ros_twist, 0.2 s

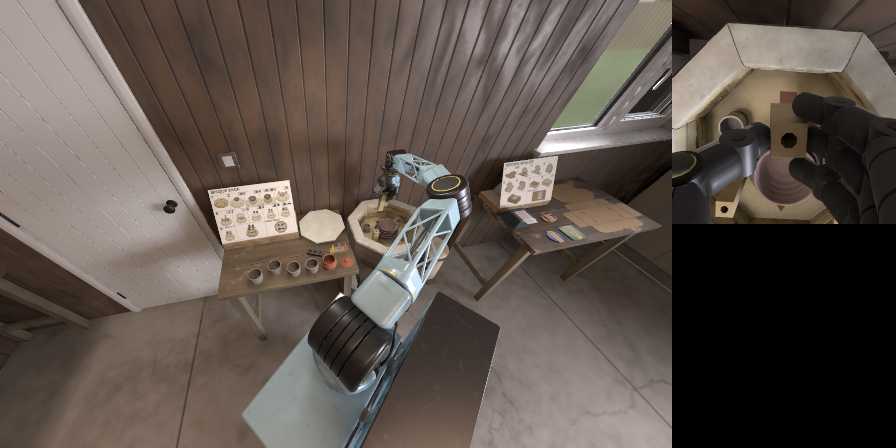R 403 -851 201, 16 -13 -98, -63 -78 0, 23, tips 0 -22 176, 30 15 176, 0 25 179, -30 16 177. Base. Head -52 46. Camera -11 139 1031, 43 -55 -72, -79 -61 0

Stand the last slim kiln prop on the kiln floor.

twist: {linear: {x: -0.028, y: -0.029, z: -0.061}, angular: {x: -0.01, y: 0.03, z: -0.07}}
gripper: {position: 0.008}
thumb: {thumb_x: 0.000, thumb_y: 0.000, thumb_z: 0.000}
index: {index_x: 0.000, index_y: 0.000, index_z: 0.000}
middle: {middle_x: 0.000, middle_y: 0.000, middle_z: 0.000}
ring: {ring_x: 0.000, ring_y: 0.000, ring_z: 0.000}
cmd_vel: {linear: {x: 0.000, y: 0.000}, angular: {z: 0.00}}
head: {pan: 0.00, tilt: 0.00}
